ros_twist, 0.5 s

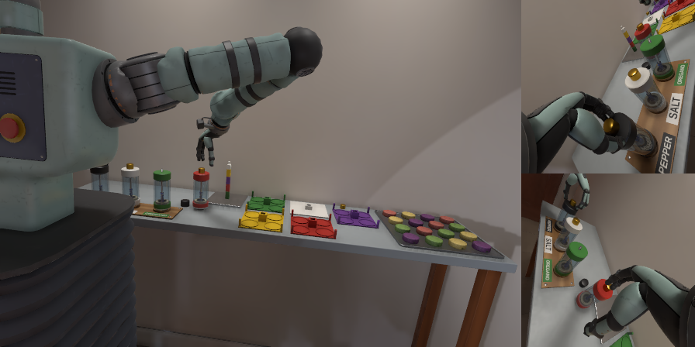R 369 -253 1046, 0 0 -100, 77 64 0, 68, tips 12 -1 104, 20 79 105, 6 79 105. L 375 116 1002, -2 -4 -100, -87 49 0, 35, tips 13 -15 104, 20 -62 105, 5 -63 105. Base. Camera -521 -509 1244, 97 9 -24, 11 -99 8

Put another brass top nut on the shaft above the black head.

right_twist: {linear: {x: 0.002, y: 0.105, z: 0.008}, angular: {x: 0.00, y: 0.00, z: 0.15}}
right_gripper: {position: 0.043}
right_thumb: {thumb_x: 0.000, thumb_y: 0.028, thumb_z: 0.000}
right_index: {index_x: 0.000, index_y: -0.024, index_z: 0.000}
right_middle: {middle_x: 0.000, middle_y: -0.026, middle_z: 0.000}
left_twist: {linear: {x: 0.008, y: 0.021, z: 0.038}, angular: {x: 0.01, y: -0.02, z: -0.03}}
left_gripper: {position: 0.032}
left_thumb: {thumb_x: 0.000, thumb_y: 0.000, thumb_z: 0.000}
left_index: {index_x: 0.000, index_y: 0.000, index_z: 0.000}
left_middle: {middle_x: 0.000, middle_y: 0.003, middle_z: 0.001}
cmd_vel: {linear: {x: 0.000, y: 0.000}, angular: {z: 0.000}}
